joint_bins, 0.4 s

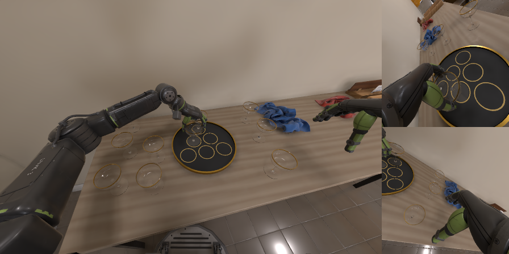R joints 57 105 -35 122 -85 71 -156, 361 -417 269, 0 0 -100, 100 1 0, 96, tips 15 -12 123, 21 106 124, 4 106 125, -13 107 122, -28 104 102. L joints 77 22 -75 80 88 -62 -21, 534 -12 106, 1 1 -100, -27 96 1, 77, tips 15 -1 125, 24 -94 125, 6 -93 125, -10 -42 56, -22 -41 51. Torso joints 375. Base. Head 0 45. Camera 103 -2 546, 70 0 -71, 0 -100 0

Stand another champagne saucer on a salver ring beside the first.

128 128 128 128 128 128 128 255 128 128 128 128 128 128 128 128 128 128 128 128 128 128 128 129 128 129 128 129 127 128 225 127 142 128 129 119 127 128 120 128 128 128 128 128 128 128 128 128 128 128 128 128
